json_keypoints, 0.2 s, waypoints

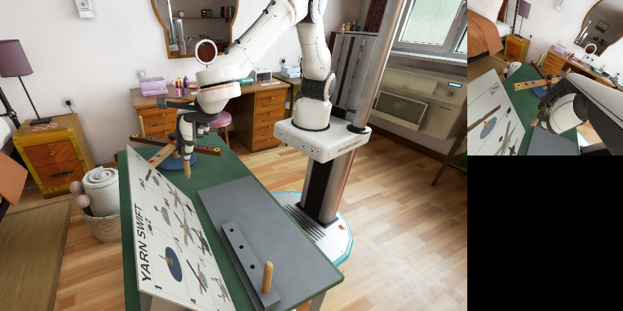R 671 25 212, 16 -11 -98, -21 -97 8, 9, tips 22 50 176, 33 82 178, 9 79 178, -14 61 79, -31 60 72. Base. Camera 882 619 577, -47 -71 -53, -84 55 0
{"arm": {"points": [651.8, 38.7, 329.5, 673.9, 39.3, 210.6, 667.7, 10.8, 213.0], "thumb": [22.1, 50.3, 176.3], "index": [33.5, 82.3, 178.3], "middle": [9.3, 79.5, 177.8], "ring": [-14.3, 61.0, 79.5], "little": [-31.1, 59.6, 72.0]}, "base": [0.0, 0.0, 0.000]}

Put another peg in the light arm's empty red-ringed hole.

{"arm": {"points": [667.4, -9.6, 335.4, 688.3, -17.3, 217.0, 681.5, -36.0, 218.8], "thumb": [22.1, 62.2, 172.6], "index": [32.2, 76.9, 176.7], "middle": [8.9, 73.6, 175.0], "ring": [-14.5, 61.4, 79.2], "little": [-30.5, 59.6, 72.0]}, "base": [0.0, 0.1, 0.000]}
